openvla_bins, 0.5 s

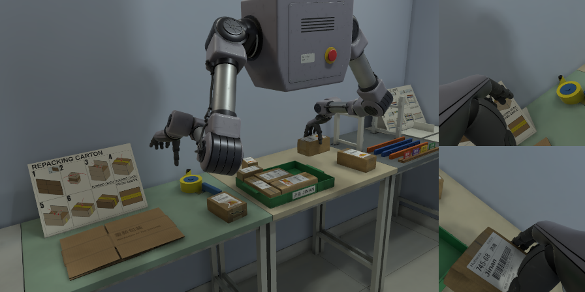R 488 -34 1802, 7 95 32, -49 -25 83, 83, tips 15 -1 125, 25 98 127, 5 95 125, -15 95 122, -39 99 105. L -183 30 1298, -9 83 56, 49 53 -70, 96, tips 15 12 123, 26 -105 124, 5 -106 125, -16 -106 122, -40 -102 103. Base. Camera 1548, -6 -95 -32

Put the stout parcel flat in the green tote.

71 153 61 127 130 129 181 128 128 128 128 128 128 128 128 128 128 128 128 128 128 128 128 128 128 128 128 128 255 128 128 128 128 128 128 128 128 128 128 128 128 128 128 128 128 128 128
